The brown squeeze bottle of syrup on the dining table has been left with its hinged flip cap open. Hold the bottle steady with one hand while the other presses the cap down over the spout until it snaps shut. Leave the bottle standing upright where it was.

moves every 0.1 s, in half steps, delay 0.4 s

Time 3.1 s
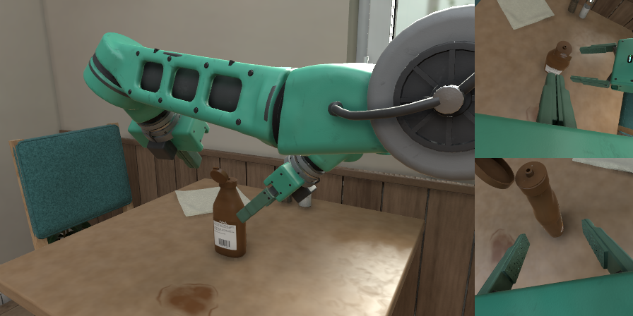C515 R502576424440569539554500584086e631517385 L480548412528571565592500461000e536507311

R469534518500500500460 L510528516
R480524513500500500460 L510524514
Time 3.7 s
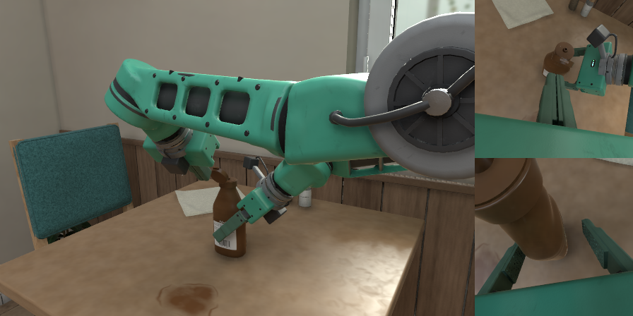C515 R490589431439570538553500585086e617517388 L484556418528571565592500461000e536507313

R502500500500500500465
hold
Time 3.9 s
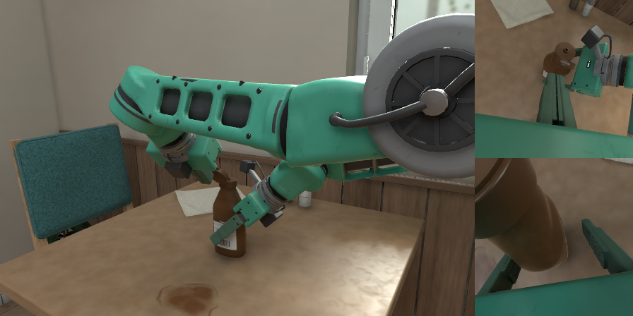C515 R489591432439570538553500585085e615517388 L484559419528571565592500461000e536508314

R500500500
hold
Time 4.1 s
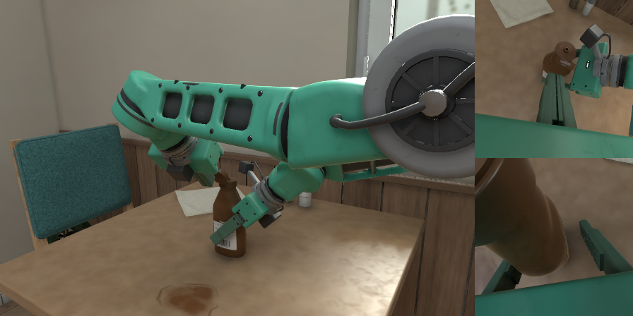C515 R489591432439569538553500585066e615517388 L485559419528571565592500461000e536508314

L500500500
hold
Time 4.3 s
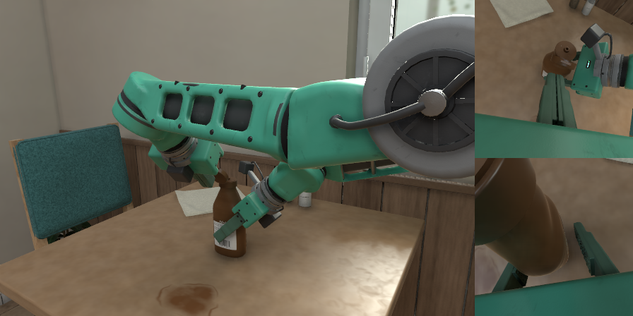C515 R489591432439570538553500585053e615517388 L485559419528571565592500461000e536508314

R500500500500498500493
hold
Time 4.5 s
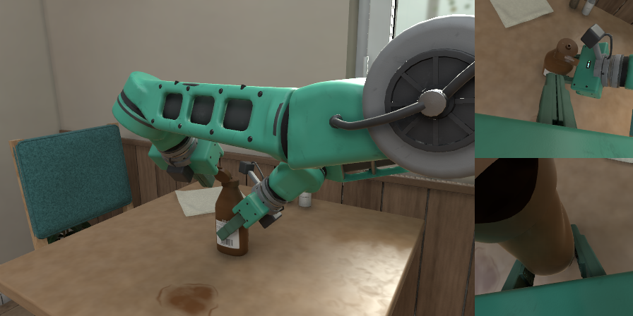C515 R489591432439570538553500585046e615517388 L485559419528571565592500461000e536508314

R500500500500500500500
hold
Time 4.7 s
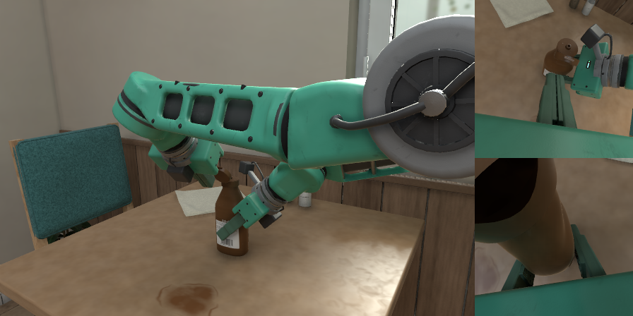C515 R489591432439570538553500585046e615517388 L485559419528571565592500461000e536508314

R500500500500500500504
hold
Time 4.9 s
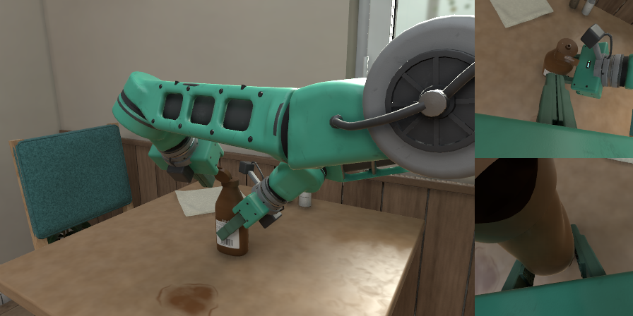C515 R489591432439570538553500585046e616517388 L485559419528571565592500461000e536508314

hold
L509498510
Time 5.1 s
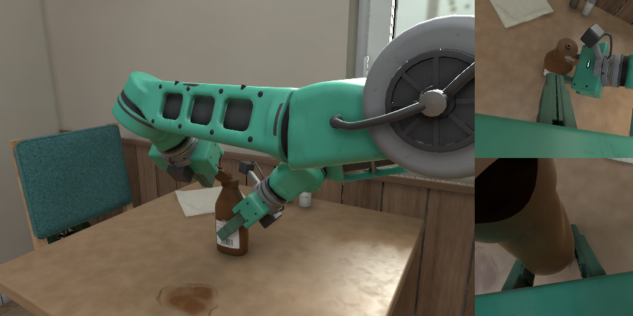C515 R489591432439570538553500585046e615517388 L485559419528571565592500461000e536508314

L516494523
L520490530
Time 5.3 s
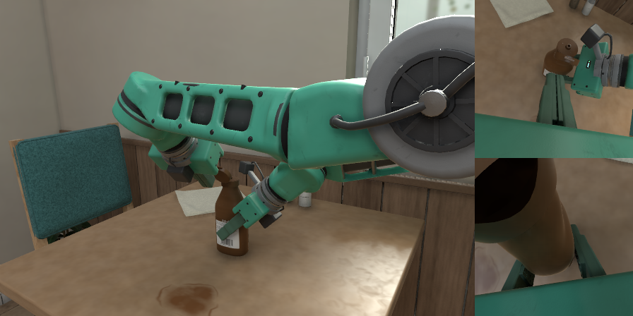C515 R489591432439570538553500585046e615517388 L485559419528571565592500461000e536508314

L520486530499498502500
L520486532
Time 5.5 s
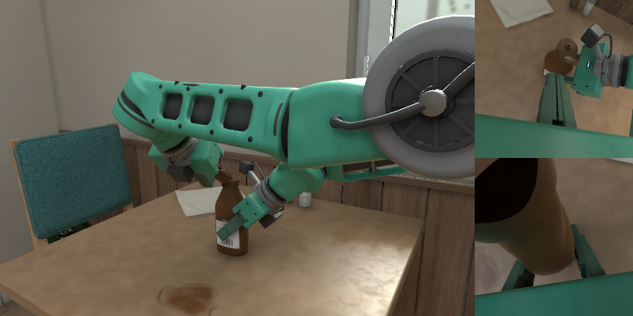C515 R489591432439570538553500585046e616517388 L485559420528571565592500461000e536508314

L520488534500500500500
L521496536
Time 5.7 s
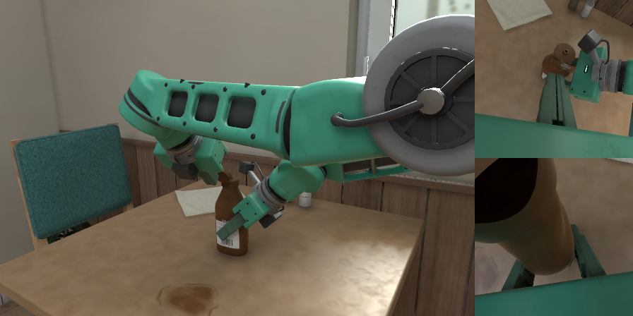C515 R489591432439570538553500585046e615517388 L487558423528571565592500461000e537507315

L520504534
L519510528
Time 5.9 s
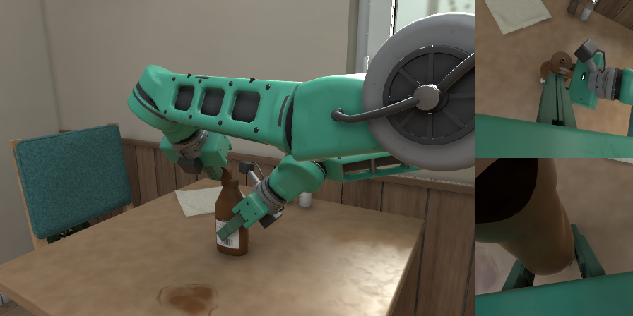C515 R489591432439569538553500585046e615517388 L489557426527571565592500462000e537507316

L513510522
L509514512
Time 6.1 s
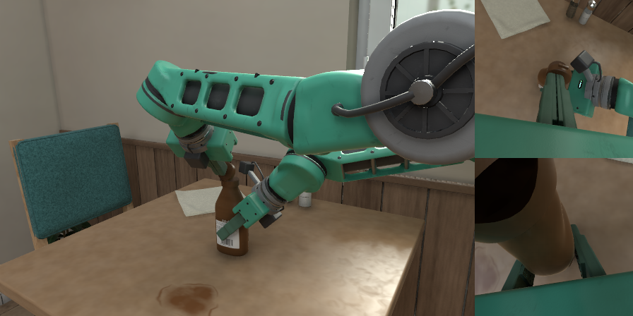C515 R489591432439570538553500585046e616517388 L491556430527571565592500461000e537506318

L504512507
L503516503
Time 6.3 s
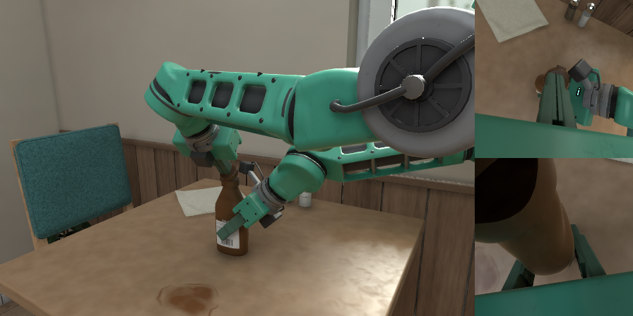C515 R489591432439570538553500585046e615517388 L493557433527571565592500461000e537505320

L504518499
R500500498502500500500
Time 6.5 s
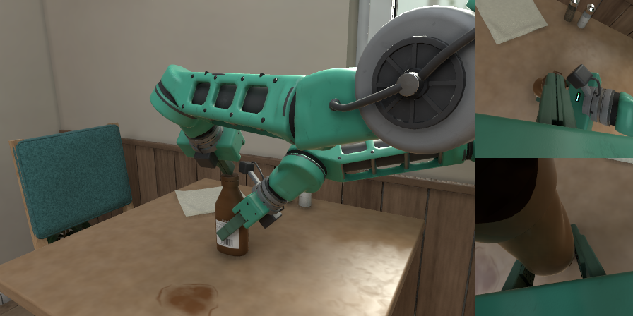C515 R489591432439570538553501585046e616517388 L494558434527571565592500461000e537505321

L505520497
hold
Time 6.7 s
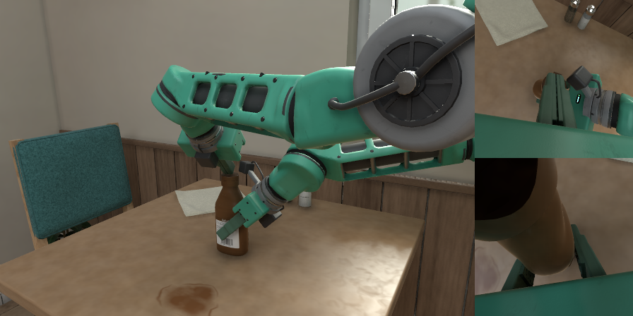C515 R489591432439570537553501585046e616517388 L494558435527571565592501461000e537505321

hold
R501500498
